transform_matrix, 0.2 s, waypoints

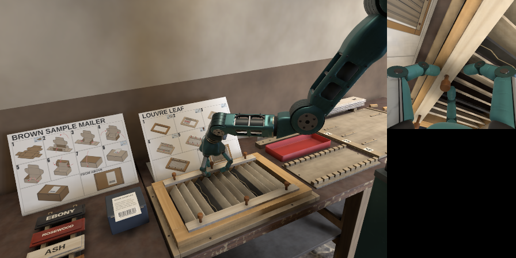R 355 382 839, 1 0 -100, -98 -21 -1, 51, tips 0 -33 137, 30 17 139, -29 17 139. Base. Camera -435 578 1369, 91 -15 -38, -19 -98 -8
matrix: 0.210 -0.978 0.006 0.355 -0.978 -0.210 0.002 0.382 0.000 -0.006 -1.000 0.839; gripper: 0.051; thumb: 0.000 -0.033 0.137; index: 0.030 0.017 0.139; middle: -0.029 0.017 0.139
base: 0.000 0.000 0.000

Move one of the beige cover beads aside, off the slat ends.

matrix: 0.210 -0.978 0.001 0.354 -0.978 -0.210 -0.002 0.382 0.002 0.000 -1.000 0.836; gripper: 0.052; thumb: 0.000 -0.035 0.140; middle: -0.030 0.017 0.139
